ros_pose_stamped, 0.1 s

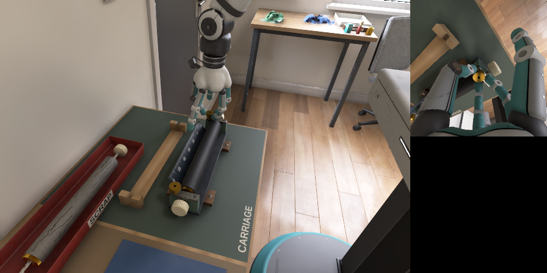R 542 -118 83, 0 0 -100, -100 3 0, 24, tips 0 -20 146, 89 -29 145, 12 16 146, -11 16 147, -91 -30 145. Base. Camera 398 515 495, 19 -77 -61, -96 -27 4
pose: {position: {x: 0.5419, y: -0.1177, z: 0.0832}, orientation: {x: -0.696, y: 0.718, z: -0.002, w: 0.001}}
gripper: {position: 0.0238}
thumb: {thumb_x: 0.0000, thumb_y: -0.0199, thumb_z: 0.1464}
index: {index_x: 0.0894, index_y: -0.0286, index_z: 0.1448}
middle: {middle_x: 0.0118, middle_y: 0.0163, middle_z: 0.1463}
ring: {ring_x: -0.0114, ring_y: 0.0160, ring_z: 0.1465}
little: {little_x: -0.0913, little_y: -0.0298, little_z: 0.1446}
base: {forward: 0.0000, left: 0.0000, turn_left: 0.000}

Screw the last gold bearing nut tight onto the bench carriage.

pose: {position: {x: 0.5423, y: -0.1180, z: 0.0827}, orientation: {x: -0.704, y: 0.711, z: -0.001, w: 0.000}}
gripper: {position: 0.0289}
thumb: {thumb_x: 0.0000, thumb_y: -0.0227, thumb_z: 0.1464}
index: {index_x: 0.0895, index_y: -0.0285, index_z: 0.1448}
middle: {middle_x: 0.0138, middle_y: 0.0181, middle_z: 0.1463}
ring: {ring_x: -0.0132, ring_y: 0.0181, ring_z: 0.1465}
little: {little_x: -0.0912, little_y: -0.0298, little_z: 0.1447}
base: {forward: 0.0001, left: 0.0000, turn_left: 0.000}
